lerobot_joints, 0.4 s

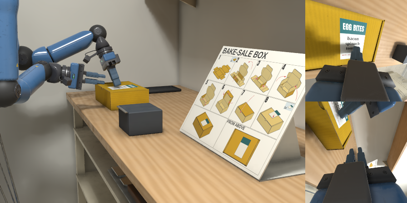R joints -45 -15 114 -77 -74 -15, 463 -129 987, 88 -44 -17, 17 -6 98, 13. L joints -23 28 86 19 -96 7, 578 -68 954, 13 -40 -91, -37 -87 33, 0. Torso joints 705. Base. Camera -344 -1370 1196, 64 74 -20, 76 -65 -1
{"right_j1.pos": -44.9, "right_j2.pos": -14.6, "right_j3.pos": 114.4, "right_j4.pos": -76.6, "right_j5.pos": -74.0, "right_j6.pos": -14.7, "right_grip.pos": 14, "left_j1.pos": -22.6, "left_j2.pos": 27.6, "left_j3.pos": 85.7, "left_j4.pos": 18.7, "left_j5.pos": -96.2, "left_j6.pos": 7.0, "left_grip.pos": 0, "t1.pos": 705.2, "forward.pos": 0.0, "left.pos": 0.0, "turn_left.pos": 0.0}

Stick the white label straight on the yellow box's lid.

{"right_j1.pos": -42.1, "right_j2.pos": -17.9, "right_j3.pos": 121.8, "right_j4.pos": -74.5, "right_j5.pos": -72.4, "right_j6.pos": -19.6, "right_grip.pos": 74, "left_j1.pos": -19.4, "left_j2.pos": 22.3, "left_j3.pos": 100.8, "left_j4.pos": 18.6, "left_j5.pos": -100.3, "left_j6.pos": 5.3, "left_grip.pos": 43, "t1.pos": 705.4, "forward.pos": 0.0, "left.pos": 0.2, "turn_left.pos": 0.0}
